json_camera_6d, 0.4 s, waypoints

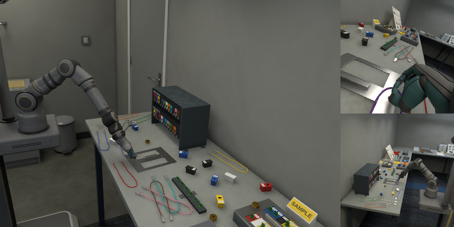R -173 213 1289, 34 81 48, 37 36 -86, 0, tips 15 31 91, 16 42 92, 6 38 52. Base. Camera 706, 5 -93 -36
{"arm": {"position": [-0.173, 0.213, 1.289], "rotation": [0.864, -0.472, 0.173, 0.367, 0.358, -0.858], "gripper": 0.000, "thumb": [0.015, 0.031, 0.091], "index": [0.016, 0.042, 0.092], "middle": [0.006, 0.038, 0.052]}, "base": [0.000, 0.000, 0.000]}

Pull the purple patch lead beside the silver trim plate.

{"arm": {"position": [-0.138, 0.263, 1.233], "rotation": [0.835, -0.498, 0.235, 0.437, 0.341, -0.832], "gripper": 0.000, "thumb": [0.017, 0.044, 0.083], "index": [0.019, 0.030, 0.083], "middle": [0.005, 0.038, 0.052]}, "base": [0.000, 0.000, 0.000]}
